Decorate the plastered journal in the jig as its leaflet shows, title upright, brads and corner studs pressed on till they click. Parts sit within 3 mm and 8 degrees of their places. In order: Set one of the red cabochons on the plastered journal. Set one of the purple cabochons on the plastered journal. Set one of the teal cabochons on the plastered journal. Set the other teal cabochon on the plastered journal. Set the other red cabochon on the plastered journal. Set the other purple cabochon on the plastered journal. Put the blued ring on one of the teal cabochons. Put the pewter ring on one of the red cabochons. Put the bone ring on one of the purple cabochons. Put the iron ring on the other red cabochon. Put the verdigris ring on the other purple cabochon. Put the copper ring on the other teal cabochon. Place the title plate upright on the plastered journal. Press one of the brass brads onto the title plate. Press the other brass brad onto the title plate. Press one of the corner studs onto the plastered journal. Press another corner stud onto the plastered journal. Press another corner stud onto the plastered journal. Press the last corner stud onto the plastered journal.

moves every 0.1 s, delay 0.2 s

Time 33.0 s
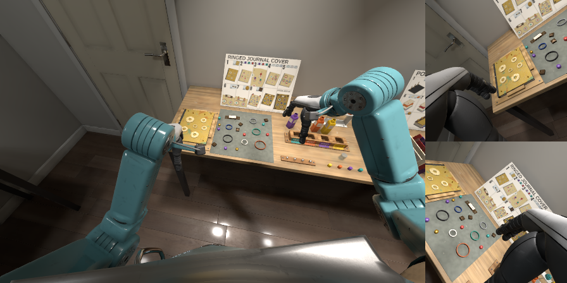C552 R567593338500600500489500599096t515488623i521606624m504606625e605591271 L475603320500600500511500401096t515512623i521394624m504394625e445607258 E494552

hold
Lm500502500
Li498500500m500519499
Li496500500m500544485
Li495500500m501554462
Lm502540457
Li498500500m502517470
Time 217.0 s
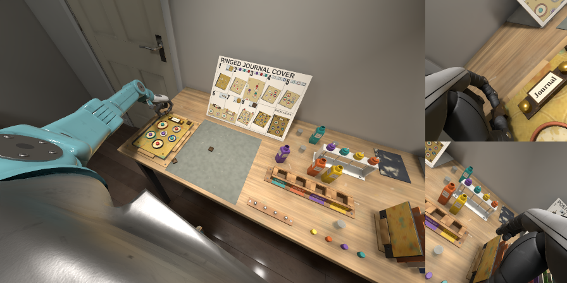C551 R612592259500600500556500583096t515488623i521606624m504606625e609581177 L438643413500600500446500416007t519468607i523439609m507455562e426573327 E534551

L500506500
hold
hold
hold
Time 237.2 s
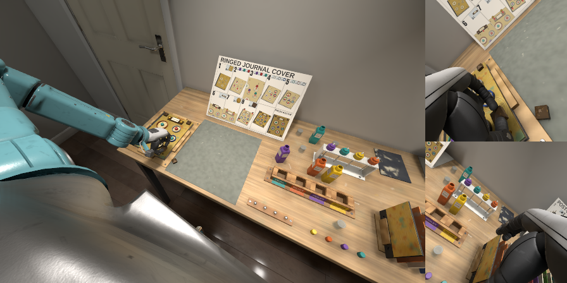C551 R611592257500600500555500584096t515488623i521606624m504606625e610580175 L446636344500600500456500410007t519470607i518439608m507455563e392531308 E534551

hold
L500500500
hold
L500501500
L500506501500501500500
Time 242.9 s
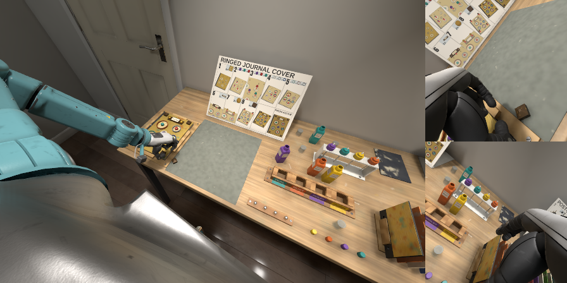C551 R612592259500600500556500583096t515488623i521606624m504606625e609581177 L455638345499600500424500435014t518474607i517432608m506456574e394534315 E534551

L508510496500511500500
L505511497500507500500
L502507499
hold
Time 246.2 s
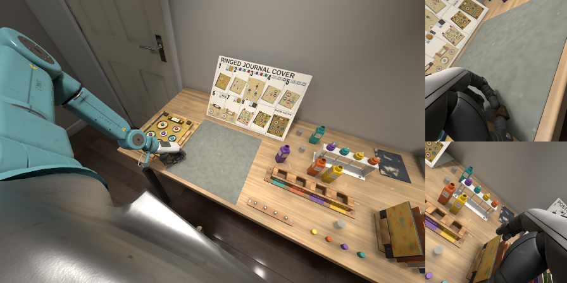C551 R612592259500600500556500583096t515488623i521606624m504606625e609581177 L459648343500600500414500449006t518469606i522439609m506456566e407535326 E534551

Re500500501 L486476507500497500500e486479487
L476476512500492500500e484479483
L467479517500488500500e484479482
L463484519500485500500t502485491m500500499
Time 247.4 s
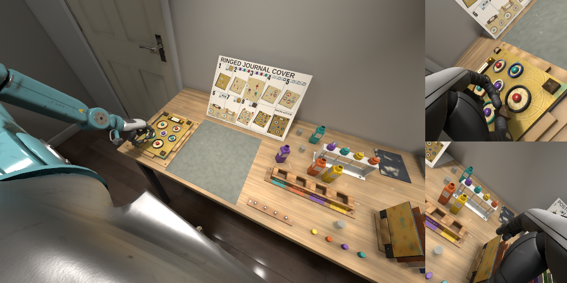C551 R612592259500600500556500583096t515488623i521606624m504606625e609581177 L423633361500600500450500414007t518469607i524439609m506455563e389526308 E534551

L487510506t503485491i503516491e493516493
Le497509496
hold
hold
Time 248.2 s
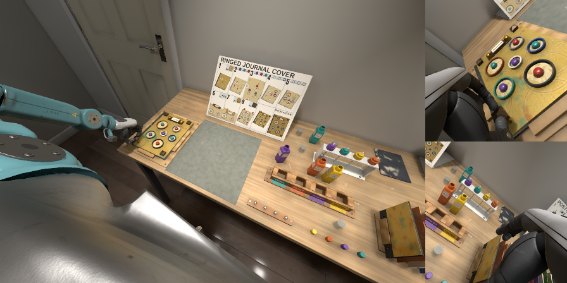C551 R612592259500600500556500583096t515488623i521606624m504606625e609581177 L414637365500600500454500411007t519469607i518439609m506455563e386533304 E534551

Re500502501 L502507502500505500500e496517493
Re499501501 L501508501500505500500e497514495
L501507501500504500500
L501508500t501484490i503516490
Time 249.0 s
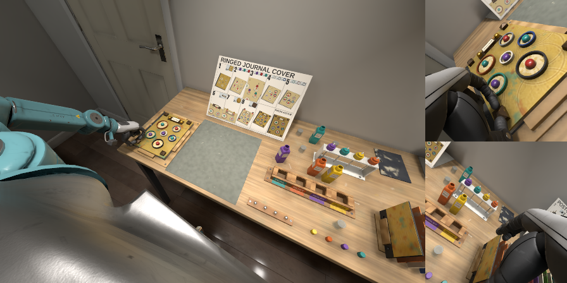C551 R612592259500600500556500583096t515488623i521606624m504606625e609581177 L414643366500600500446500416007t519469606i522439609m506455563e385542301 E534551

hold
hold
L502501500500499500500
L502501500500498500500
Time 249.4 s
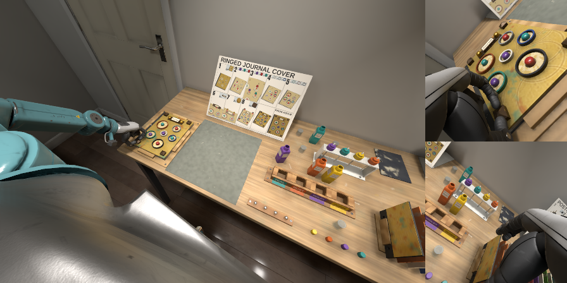C551 R612592259500600500556500583096t515488623i521606624m504606625e609581177 L414643366500600500446500416007t519469607i523439609m506455563e385543301 E534551

L502501499500498499500
L502502499500497499500
hold
L503501499500498500500
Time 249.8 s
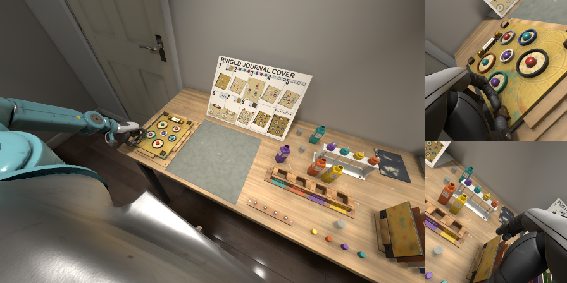C551 R612592259500600500556500583096t515488623i521606624m504606625e609581177 L414643366500600500448500414007t519469607i523439609m506455563e385542301 E534551

L502501500500497500500t503485491i499516489
L502502500499497500500
L502501500500497500500
Li503516491
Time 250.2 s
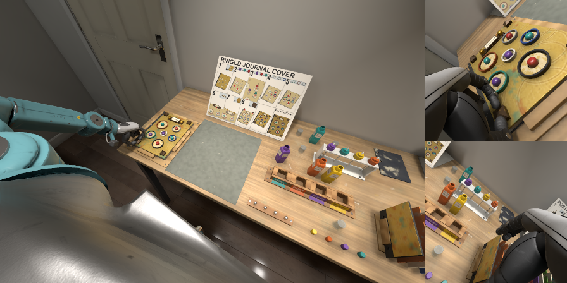C551 R612592259500600500556500583096t515488623i521606624m504606625e609581177 L414643366500600500452500412007t519469607i520439609m506455563e385541303 E534551

L501502500500498500500
L501502500500497500500
L501502500500497500500
L501502500500497500500
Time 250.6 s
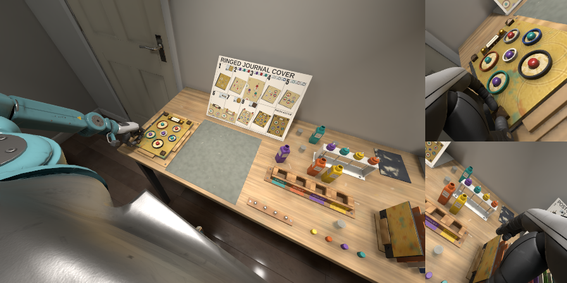C551 R611592257500600500555500583096t515488623i521606624m504606625e610581175 L412643361500600500456500410007t519469607i518439608m506455563e385539298 E534551

L501502500499497500500
hold
L501502500500498501500
L501502500500497501500
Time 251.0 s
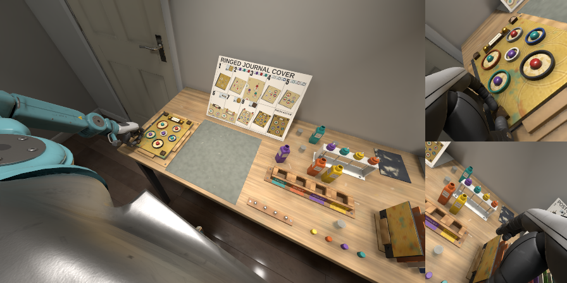C551 R611592257500600500555500583096t515488623i521606624m504606625e610581175 L412643361500600500459500409007t519469607i518439609m506455563e385538299 E534551

L501502500500497500500
L501502500500497500500
L501502500500497500500
hold
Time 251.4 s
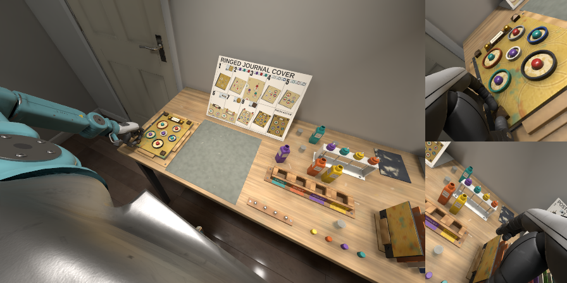C551 R611592257500600500555500584096t515488623i521606624m504606625e610581175 L412643361500600500463500407007t519469607i518439609m506455563e386537300 E534551

L501502499500498500500
L501502499500497500500
L501502499500497500500
L501502500500498500500
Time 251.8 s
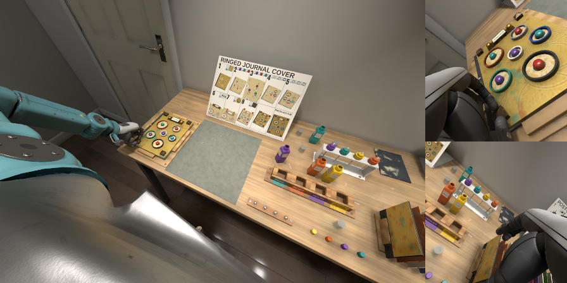C551 R611592257500600500555500583096t515488623i521606624m504606625e610581175 L412643361500600500466500406007t519469607i518439609m506455563e386536301 E534551

hold
hold
hold
L501502500499502500500
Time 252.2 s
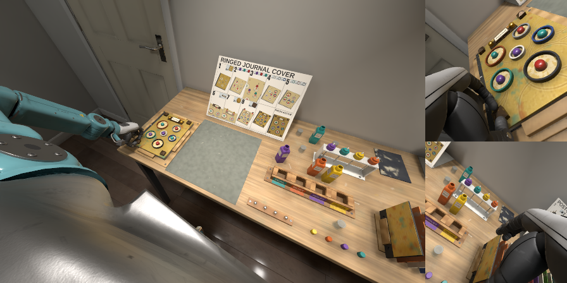C551 R611592257500600500555500583096t515488623i521606624m504606625e610581175 L412643361500600500468500405007t519469607i518439609m506455563e386536301 E534551

Lt501485491i503516490
L501502500500502500500
L502502499500503500500
L502501499500503500500
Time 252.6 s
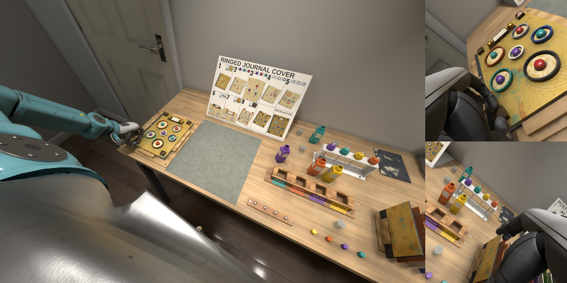C551 R611592257500600500555500584096t515488623i521606624m504606625e610581175 L412643361500600500466500406007t519469607i521439609m506455563e386537301 E534551

L502501499500503500500
hold
L502501499500502499500
L502501499500503499500
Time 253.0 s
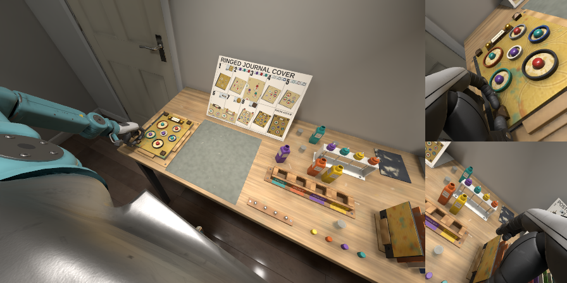C551 R612592259500600500556500583096t515488623i521606624m504606625e609581177 L414644366499600500461500408007t519469607i522439609m506455563e387537306 E534551

L502501500500503500500
L502501500499503500500
hold
L502501499500502500500
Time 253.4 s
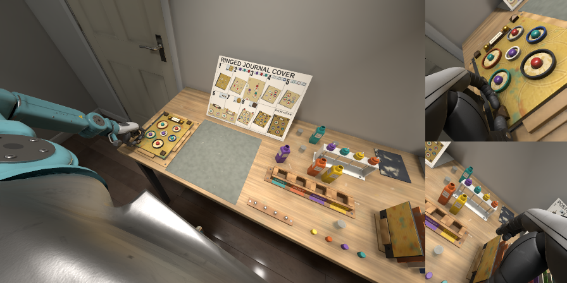C551 R612592259500600500556500583096t515488623i521606624m504606625e609581177 L414644366500600500458500409007t519469607i522439609m506455563e387538305 E534551

L502501499500503500500
L502501500500503499500
hold
Lt503485492
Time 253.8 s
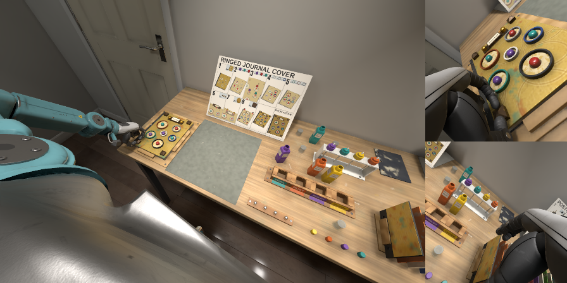C551 R612592259500600500556500583096t515488623i521606624m504606625e609581177 L414644366500600500455500411007t519469607i522439609m506455563e386539304 E534551

hold
hold
L502501499500499500500
hold
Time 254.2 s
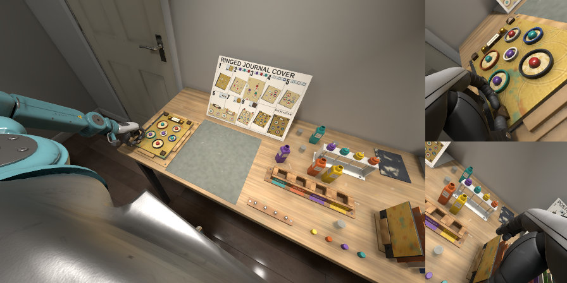C551 R612592259500600500556500583096t515488623i521606624m504606625e609581177 L414644366500600500454500411007t519469607i522439609m506455563e386539304 E534551

L502501499500498500500
L502501499500498500500
L502501499500498500500
L502501499500497500500
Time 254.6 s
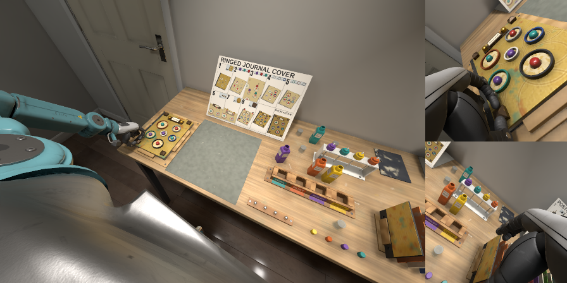C551 R612592259500600500556500583096t515488623i521606624m504606625e609581177 L414644366500600500457500410007t519469607i522439609m506455563e386539305 E534551

hold
L502501499499498500500
L502501499499498500500
L502501499500497500500t504485492i500517489
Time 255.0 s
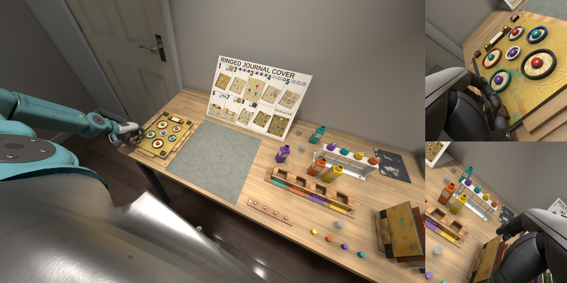C551 R612592259500600500556500583096t515488623i521606624m504606625e609581177 L414643366499600500460500409007t519469607i522439609m506455563e387538306 E534551

hold
L502501499500498499500
L501502500500498500500i504515491
L501502499500497500500
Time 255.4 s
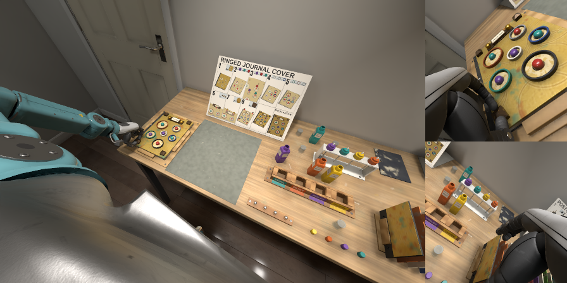C551 R611592257500600500555500583096t515488623i521606624m504606625e610581175 L412643361500600500464500407007t520469607i518439608m506455563e386537300 E534551

L501502499500497500500
hold
L501502499499499500500
hold
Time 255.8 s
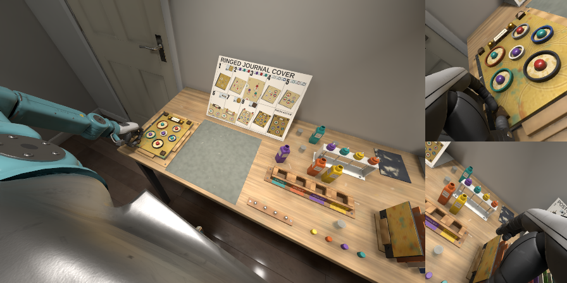C551 R611592257500600500555500584096t515488623i521606624m504606625e610581175 L412643361500600500467500405007t520469607i518439608m506455563e386537301 E534551

hold
hold
L501502499500501500500
L501502499500502500500
L501502500500502500500t501484492
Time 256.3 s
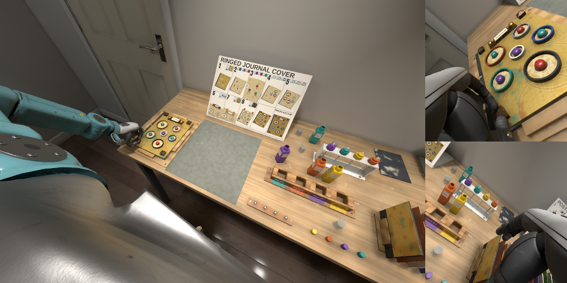C551 R611592257500600500555500583096t515488623i521606624m504606625e610581175 L412643361500600500468500405007t520469607i518439608m506455563e386536301 E534551

L501502500500502500500
L501501500500502500500
L501502500500503500500
hold
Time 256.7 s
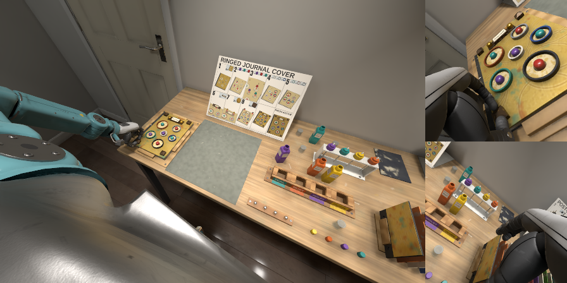C551 R611592257500600500555500583096t515488623i521606624m504606625e610581175 L412643361500600500465500406007t520469607i518439608m506455563e386537301 E534551

L501501499500502500500
L501502499500503500500
L501502500
L501501500500502500500
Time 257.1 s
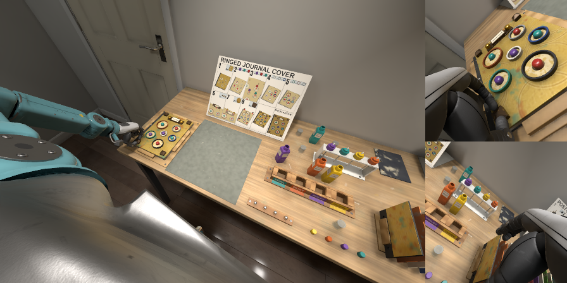C551 R611592257500600500555500583096t515488623i521606624m504606625e610581175 L412643361499600500462500407007t520469607i518439608m506455563e386537300 E534551

L501502500500503500500
hold
L501501500500502500500t500484491
L501501500500503500500
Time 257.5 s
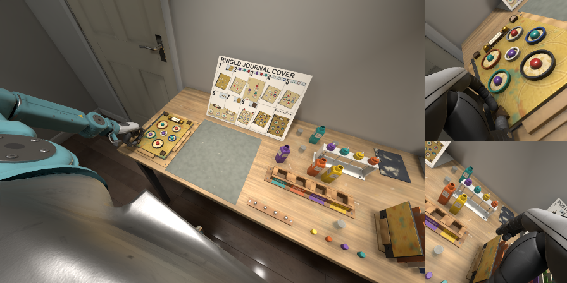C551 R611592257500600500555500584096t515488623i521606624m504606625e610581175 L412643361499600500459500409007t520469607i518439608m506455563e385538299 E534551

hold
L501501500500502499500
L501501500500503499500
L501501500500503500500
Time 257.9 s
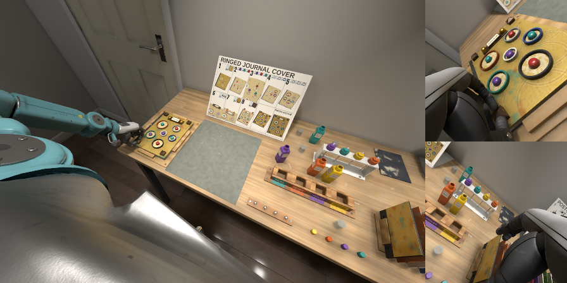C551 R611592257500600500555500583096t515488623i521606624m504606625e610581175 L412643361499600500456500410007t520469607i518439608m506455563e385539299 E534551

L501501500500502500500
L501501500500502500500
L501501500500502500500
L501501500500503500500
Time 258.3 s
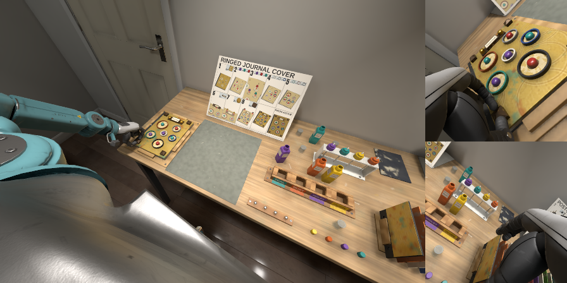C551 R612592259500600500556500583096t515488623i521606624m504606625e609581177 L414643366500600500451500413007t520469607i518439608m506455563e385541303 E534551

L501501500500503500500
hold
L501501500500502500500
hold
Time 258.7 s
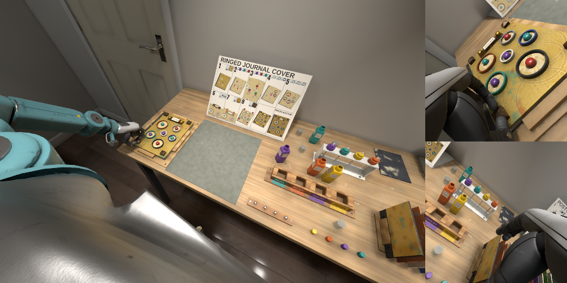C551 R611592257500600500555500584096t515488623i521606624m504606625e610581175 L412643361500600500450500414007t520469607i518439608m506455563e384541297 E534551

hold
hold
L501503500
L501505500
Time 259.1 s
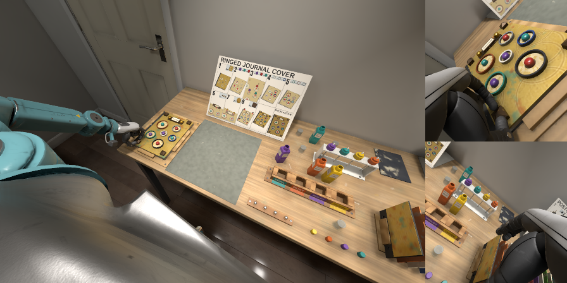C551 R611592257500600500555500583096t515488623i521606624m504606625e610581175 L412643361500600500448500414007t520469607i518439608m506455563e384542296 E534551

hold
hold
hold
L501506500
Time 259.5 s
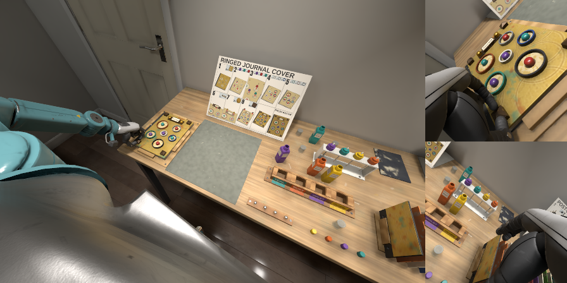C551 R611592257500600500555500583096t515488623i521606624m504606625e610581175 L412644361500600500448500414007t520469607i518439608m506455563e384542297 E534551

L501509501
L502511500
L502513501
Lt500485494e505501508
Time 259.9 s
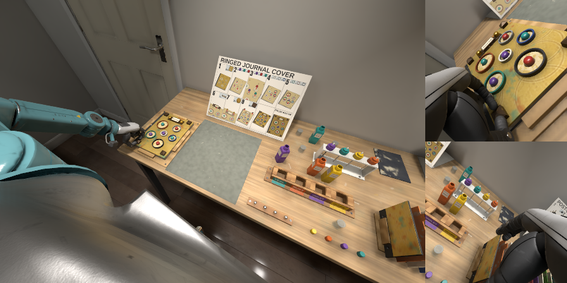C551 R611592257500600500555500584096t515488623i521606624m504606625e609581176 L412644361500600501448501414007t520469605i518438607m506455563e384544297 E534551

L501511500
R499500505 L499503504499500500500e499501498
hold
L500504504
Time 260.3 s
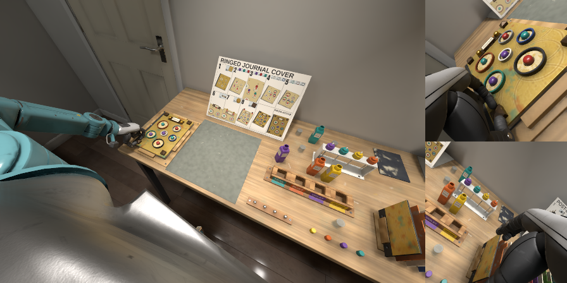C551 R611592257500600500555500583096t515488623i521606624m504606625e609581176 L412645362500600501448501414008t520469604i518438606m506455563e384543299 E534551

hold
hold
L501503502
hold
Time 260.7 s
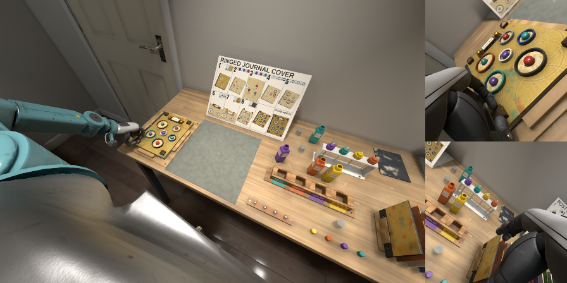C551 R611592257500600500555500584096t515488623i521606624m504606625e609581176 L411644362501600501448501414008t520469605i518438607m506455563e384544297 E534551

L500502501
hold
L500501501
L500499501
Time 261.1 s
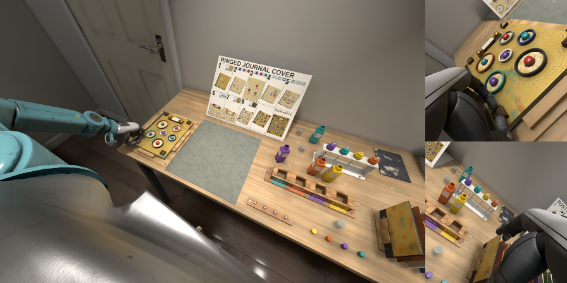C551 R611592257500600500555500583096t515488623i521606624m504606625e610581176 L412644362501600500448501414007t520469606i518439608m506455563e384543296 E534551

L500497501
hold
hold
hold
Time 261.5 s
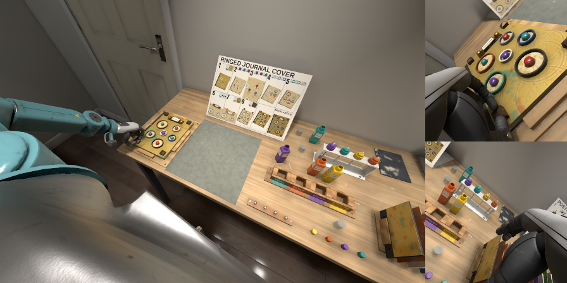C551 R611591257500600500555500584096t515488623i521606624m504606625e610581175 L412643361501600500448500414007t520469607i518439609m506455563e384542296 E534551

L500497500t500485491i503516489
L500497500
hold
L501498500
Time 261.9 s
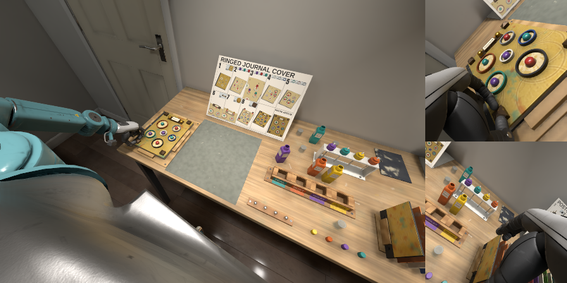C551 R612592259500600500556500583096t515488623i521606624m504606625e609581177 L414643366501600500447501415007t521469607i520439609m506455563e385542301 E534551

hold
hold
hold
L501501499
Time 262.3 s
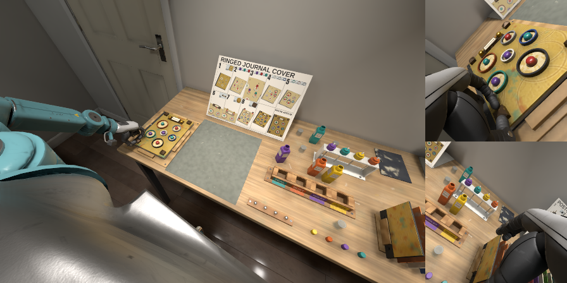C551 R612592259500600500556500583096t515488623i521606624m504606625e609581177 L414643366501600500448501415007t521469607i521439609m506455563e385542301 E534551

L501503499t498488495i500514492
L501502500t499496498i499505498
Lt500501500i500499500
Li501498500
Lt501502500i501497500
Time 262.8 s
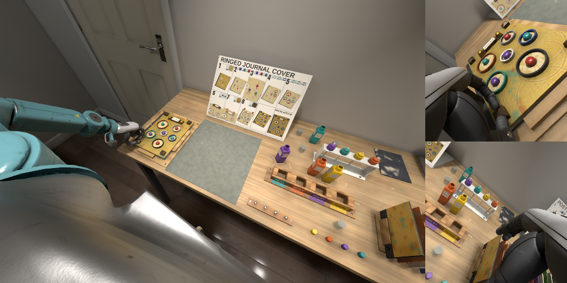C551 R612592259500600500556500583096t515488623i521606624m504606625e609581177 L414644366501600501447501415007t521469607i520439609m506455563e385543302 E534551

Lt501503500i501497500
Lt500506501i500493500m500500502
Lt497503500i498495500m500501506
Li498497499m500502507
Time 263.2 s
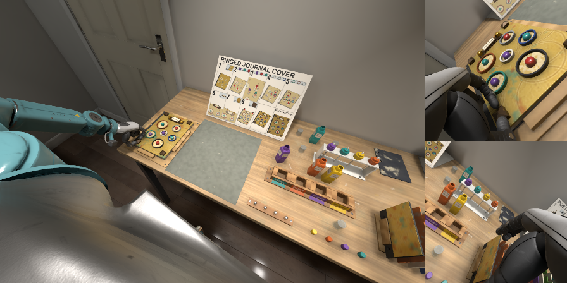C551 R612592259500600500556500583096t515488623i521606624m504606625e609581177 L414644366501600500447501415012t521472607i521436609m506455563e385543302 E534551

Lt497499499i498500499m500501507
Li498500499m500500505
L500496500
L500492500m500499502
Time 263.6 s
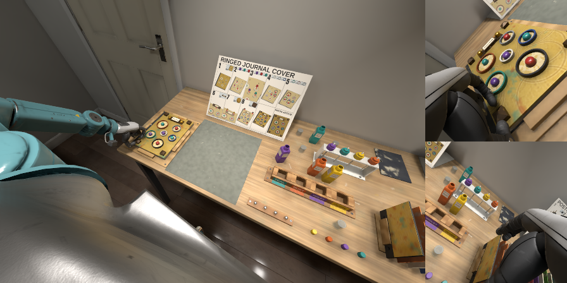C551 R612592259500600500556500583096t515488623i521606624m504606625e609581177 L414644366501600500447501415015t518474607i518432608m506457571e385543302 E534551

L499486499
L499479501t499503500i499497500
L499469504t499508500i499492500
L499461509t498511504i498487505
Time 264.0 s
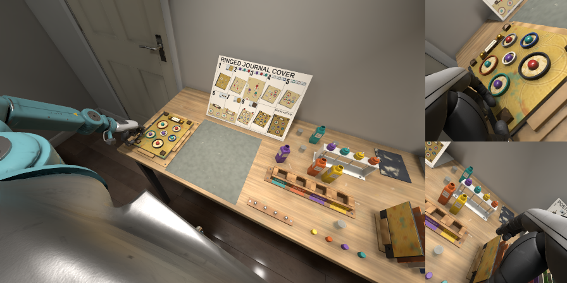C551 R612592259500600500556500583096t515488623i521606624m504606625e609581177 L414639366501600501447501415016t518474606i517431608m506456574e384538300 E534551

L499458513t498512508i499488508
L498460515i499492507
L498469513t499505504
L498479509t500503502
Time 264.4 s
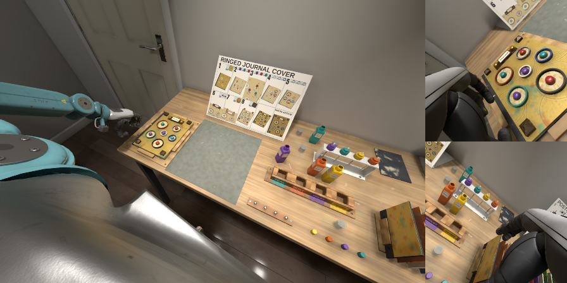C551 R612592259500600500556500583096t515488623i521606624m504606625e609581177 L413624370500600501447501415035t515487612i515417614m506456574e383529298 E534551

L499490505
hold
hold
hold
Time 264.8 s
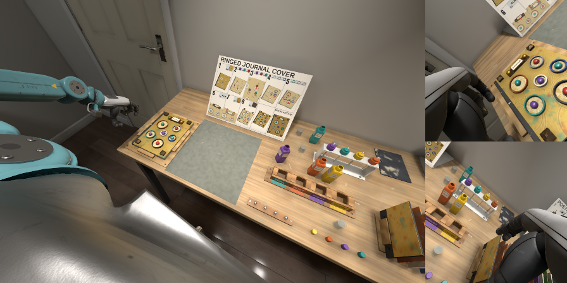C551 R612592259500600500556500583096t515488623i521606624m504606625e609581177 L412616374501600500447501415040t515491615i515415616m506456574e383528297 E534551

hold
hold
hold
hold
